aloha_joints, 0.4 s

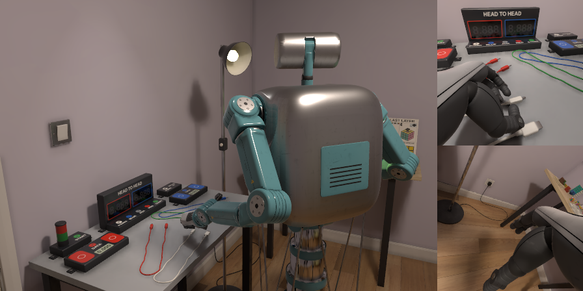R joints -14 38 -6 104 21 -43 20, 367 -360 -12, 0 0 -100, 100 0 0, 96, tips 15 -12 123, 21 106 124, 4 106 125. L joints -44 2 19 120 32 -23 35, 260 325 35, 49 -42 -76, -66 -75 0, 10, tips 17 -29 106, 18 -65 107, 6 -43 75. Torso joints 376. Base. Camera -921 712 657, 90 -37 -23, -38 -92 -1
[-0.771, 0.027, 0.328, 2.100, 0.553, -0.393, 0.611, 0.10, 0.017, -0.029, 0.106, 0.018, -0.065, 0.107, 0.006, -0.043, 0.075, -0.250, 0.663, -0.113, 1.816, 0.375, -0.757, 0.349, 1.00, 0.015, -0.012, 0.123, 0.021, 0.106, 0.124, 0.004, 0.106, 0.125, 0.376, 0.000, 0.000, 0.000]

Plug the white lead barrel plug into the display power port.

[-0.728, 0.038, 0.328, 2.059, 0.552, -0.400, 0.609, 0.10, 0.017, -0.029, 0.106, 0.018, -0.065, 0.107, 0.006, -0.043, 0.075, -0.248, 0.662, -0.114, 1.814, 0.374, -0.757, 0.348, 1.00, 0.015, -0.012, 0.123, 0.021, 0.106, 0.124, 0.004, 0.106, 0.125, 0.377, 0.000, 0.000, 0.000]
